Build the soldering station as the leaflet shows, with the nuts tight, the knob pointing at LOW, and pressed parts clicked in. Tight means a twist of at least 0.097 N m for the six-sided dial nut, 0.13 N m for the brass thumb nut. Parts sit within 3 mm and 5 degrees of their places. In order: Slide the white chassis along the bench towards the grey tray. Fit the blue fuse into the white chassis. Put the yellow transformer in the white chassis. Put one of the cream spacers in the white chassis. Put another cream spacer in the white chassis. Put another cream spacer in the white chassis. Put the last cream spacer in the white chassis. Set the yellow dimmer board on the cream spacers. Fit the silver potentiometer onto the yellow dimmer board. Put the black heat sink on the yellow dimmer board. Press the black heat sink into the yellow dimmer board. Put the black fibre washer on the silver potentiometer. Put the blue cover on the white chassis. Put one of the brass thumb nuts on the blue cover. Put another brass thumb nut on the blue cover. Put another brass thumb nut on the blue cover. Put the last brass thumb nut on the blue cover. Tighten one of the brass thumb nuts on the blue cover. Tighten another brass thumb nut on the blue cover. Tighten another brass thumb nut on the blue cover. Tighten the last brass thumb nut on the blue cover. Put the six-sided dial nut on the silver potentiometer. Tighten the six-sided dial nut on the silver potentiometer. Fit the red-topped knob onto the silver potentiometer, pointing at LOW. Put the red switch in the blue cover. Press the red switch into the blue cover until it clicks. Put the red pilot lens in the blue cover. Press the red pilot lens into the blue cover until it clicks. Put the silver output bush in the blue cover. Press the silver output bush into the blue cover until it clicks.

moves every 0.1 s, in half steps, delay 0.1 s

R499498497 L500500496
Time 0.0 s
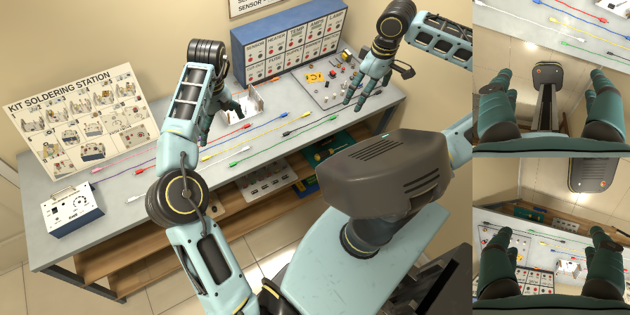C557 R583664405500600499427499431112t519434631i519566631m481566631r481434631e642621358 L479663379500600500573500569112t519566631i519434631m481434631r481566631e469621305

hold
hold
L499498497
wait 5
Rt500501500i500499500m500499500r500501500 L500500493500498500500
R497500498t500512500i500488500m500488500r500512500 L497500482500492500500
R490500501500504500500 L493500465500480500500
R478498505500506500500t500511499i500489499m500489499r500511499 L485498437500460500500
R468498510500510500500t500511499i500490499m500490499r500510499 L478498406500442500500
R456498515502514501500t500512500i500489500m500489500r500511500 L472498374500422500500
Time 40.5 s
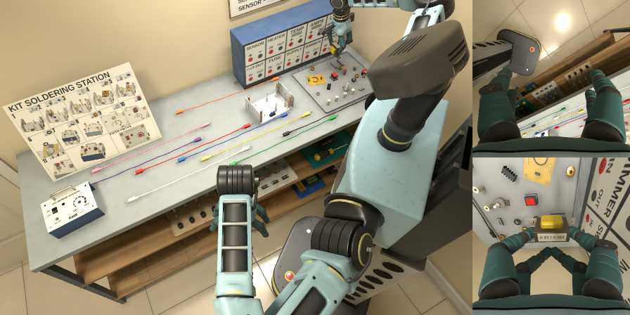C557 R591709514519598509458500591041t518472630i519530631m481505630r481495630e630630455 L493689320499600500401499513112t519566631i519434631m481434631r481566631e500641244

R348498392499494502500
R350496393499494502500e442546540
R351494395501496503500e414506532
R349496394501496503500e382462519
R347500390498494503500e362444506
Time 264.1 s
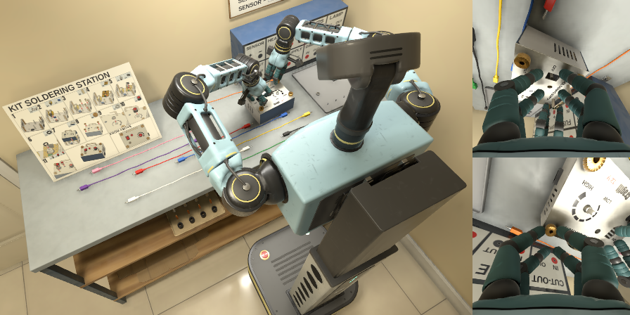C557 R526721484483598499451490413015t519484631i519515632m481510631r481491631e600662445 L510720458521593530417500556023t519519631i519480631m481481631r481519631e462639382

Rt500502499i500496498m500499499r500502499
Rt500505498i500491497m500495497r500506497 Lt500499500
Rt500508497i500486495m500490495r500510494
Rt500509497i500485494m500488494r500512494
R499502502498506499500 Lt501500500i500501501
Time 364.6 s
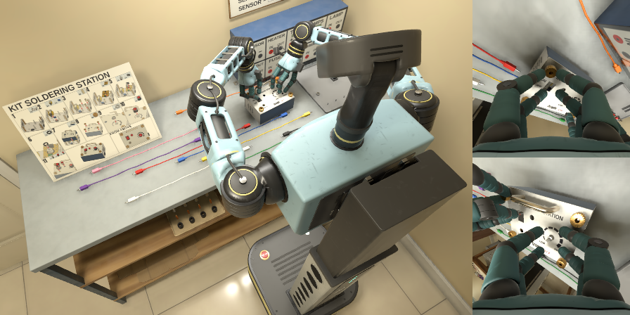C557 R530720469463587466563550559022t519481631i519519631m481519631r481481631e612669443 L505720462517598503539491592014t518514631i519484631m481487631r481514631e472652389

Rm500528503 L498506499502524501500m500504500r500496500
L496504495503552502500m500504500r500496500
L491504492508590505500m500504500r500496500e504498500
L486504489512622507500m500504500r500496500
L483504489514642508500m500504500r500496500
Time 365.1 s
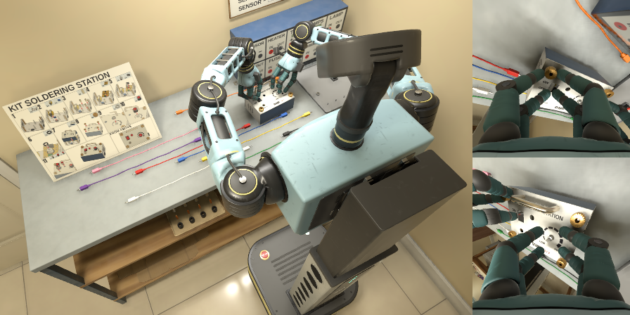C557 R530720469463587466563550559022t519481631i519520631m481519631r481481631e612669443 L504720461517599500559490580017t518516631i519483631m481492631r481508631e473653390

L479504492514652508500t500497499i500505498m500504498r500496498
L478504498514656508500t500493498i500511497m500509496r500492496
L477504502514658508500t500491497i500514495m500512494r500488494
L478504505515658510500i500512496
L479504511515658510500t500492497m500512494r500488494
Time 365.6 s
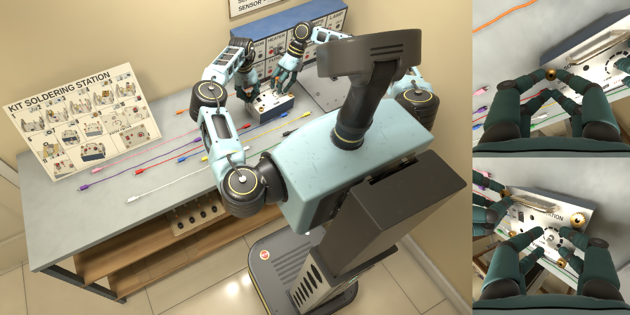C557 R530720469463587466563550559022t519481631i519520631m481519631r481481631e612669443 L500721460509600497599491491013t518514630i519485630m481495631r481506631e473653390

L482502514515658510500
L484502518514654508500t500494498i500509497m500509496r500491496
L488502519512634507500t500498500i500503499m500503499r500497499
L492500516510602506500t500501500i500499500m500499500r500501500
L497500508505544503500t500503500i500497500m500497500r500503500
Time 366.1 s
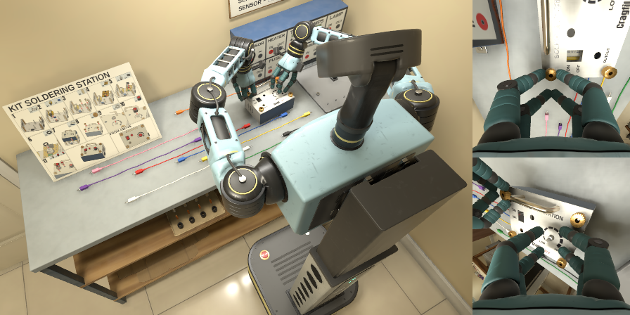C557 R530720469463587466563550559023t519481631i519520631m481520631r481481631e612669443 L496721462502600502541501409013t518514631i519485631m481494631r481506631e473654390

L500500500498486499500t500505500i500495500m500495500r500505500
L505500492493426496500t500506500i500494500m500489500r500510500
L508500486488384493500t500503500i500498500m500490500r500509500
Re499512497 L514500485486358492500t500499500i500501500r500507500e506492501
L516498486484348492500t500498500
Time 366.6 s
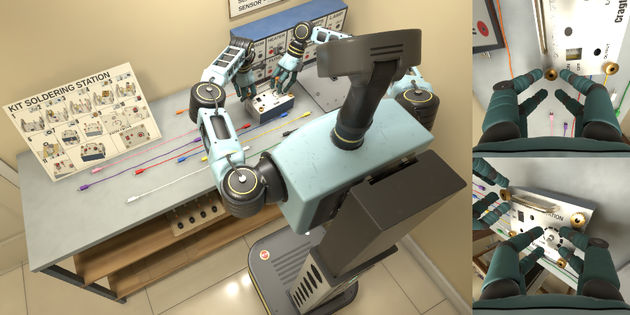C557 R530720469463587466563550559023t519481631i519520631m481520631r481481631e612669443 L497721462502600502550500414025t518520631i519480631m481485631r481515631e473654389

L520492491484344492500t500499500m500498500
L520488494485342490500
L522488499485342490500
L521494504483342489500t500496500i500504500m500505500r500495500
L521502508483342489500
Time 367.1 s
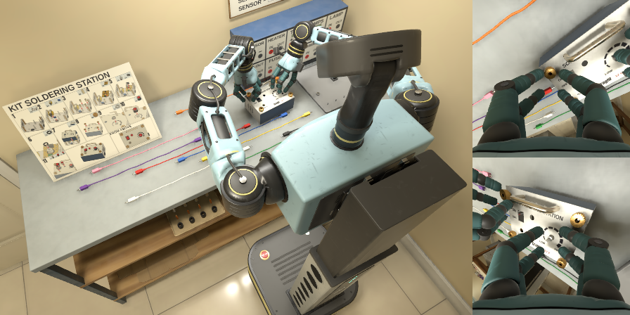C557 R530720469463587466563550559023t519481631i519520631m481520631r481481631e612669443 L501719460510599497600490502021t518519631i519481631m481481631r481519631e473652390

L520510513485346490500t500496500i500504500m500505500
L515510514486366492500t500496500i500499500m500505500r500495500
L510508514490392494500t500498500m500505500r500495500
L505504510493430496500t500501500m500505500r500495500
L501502506497468498500m500505500r500495500
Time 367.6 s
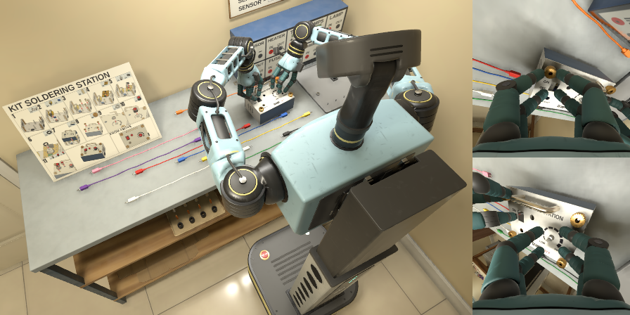C557 R530720469463587466563550559023t519481631i519520631m481520631r481481631e612669443 L504720462517599501553490584016t518514631i519483631m481488631r481512631e473652390

L498502499500510500500m500505500r500495500
L496504495503546502500m500505500r500495500
L492506490508588505500t500497499i500505499m500504498r500497498
L489504488512622507500t500495500i500504500m500503500r500497500
L483504489514642508500t500500501i500502500
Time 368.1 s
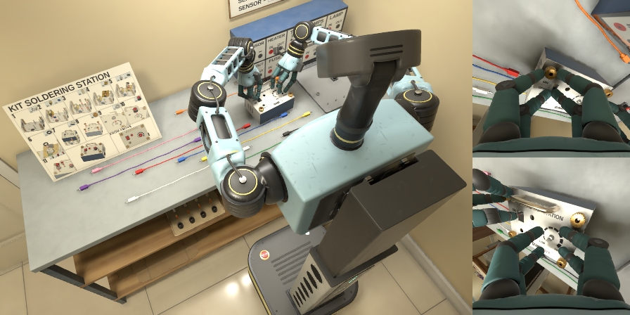C557 R530720469463587466563550559023t519481631i519520631m481520631r481481631e612669443 L504720461517599501559489580016t518515631i519483631m481493632r481507631e473653390

L479504492514652508500t500498499i500504499m500506498r500494498e504500500
L476506497515656510500t500495497i500510496m500511495r500489495
L476506501515658510500t500492496i500514494m500514492r500486492
L477506507515658510500i500513495
Ri500521503 L479504511515658510500t500492497m500514493r500486493
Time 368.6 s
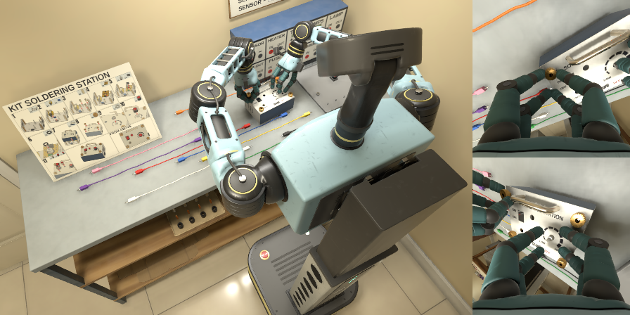C557 R530720469463587466563550559023t519481631i519520631m481520631r481481631e612669443 L500721460509600497599491491013t518514630i519485631m481494631r481506631e473653390

L482502517515658510500
L486502519515656510500t500494498i500509497m500511495r500490495
L490502520513634510500t500498499i500503499m500504498r500496498
L494500517509604508500t500501500i500499500m500499500r500501500
L497500508503544502500t500503500i500497500m500497500r500503500
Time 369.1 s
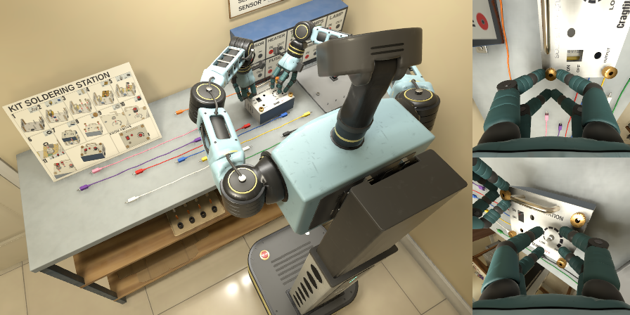C557 R530720469463587466563550559023t519481631i519520631m481520631r481481631e611669443 L496721462502600502541501409013t518514630i519485631m481494631r481506631e472654389

L500500500498486499500t500505500i500495500m500495500r500505500
L504500490493426496500t500506500i500494500m500489500r500511500
L508500486488384493500i500498500
L514500485486358492500t500499501i500501500
Re501510498 L517498487485348490500e504494500
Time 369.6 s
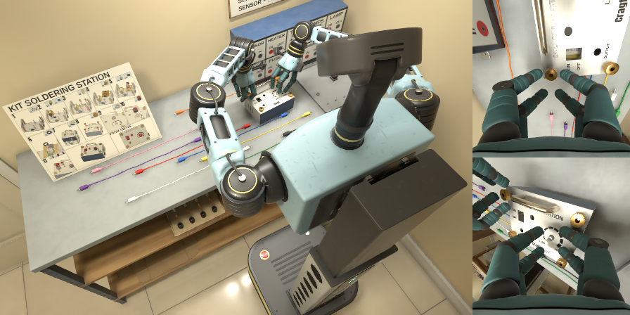C557 R530720469463587466563550559023t519481631i519520631m481520631r481481631e612669443 L497721462502600502550500414026t518521631i519479631m481485632r481515631e473654389

L520494491484344492500t500498500e504492500
Re500506500 L520488494483342489500e502488501
L522488499483342489500
L521494504483342489500t500495500i500504500m500506499r500494499
L520502510485342490500t500496500r500494499
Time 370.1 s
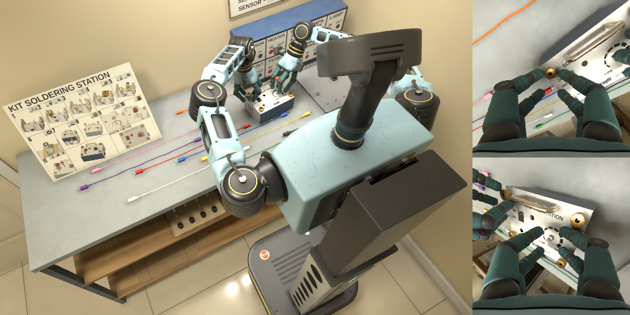C557 R530720469463587466563550559023t519481631i519520631m481520631r481481631e612668443 L501720460510599497599490502022t518519631i519481631m481482632r481518631e473652390

L519508514485346490500t500496500i500504500m500506500r500495500
L515510514486366492500t500495500i500499500m500505500r500496500
L511508512488392493500i500499500m500505500r500496500
Rm500527503 L506504509492430495500t500501500m500505500r500495500
Lm500505500
